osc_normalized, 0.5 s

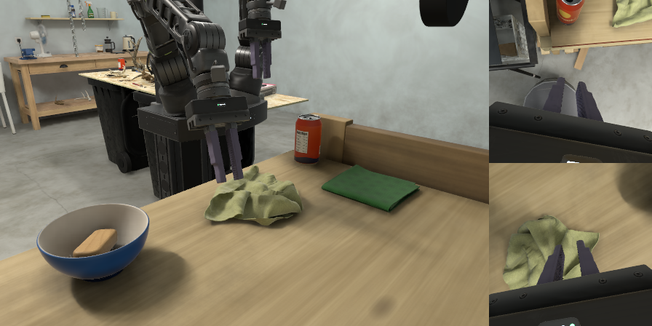R 647 -484 74, 41 -15 -90, -31 -95 2, 24. L 412 -131 209, 18 -11 -98, -31 -95 5, 22. Camera 1108 -916 339, -65 67 -36, 72 70 0

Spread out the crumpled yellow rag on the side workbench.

[0.161, -0.299, 0.010, 0.045, 0.047, 0.196, 0.56, 0.361, -0.508, -0.324, -0.082, -0.165, -0.266, 0.60]
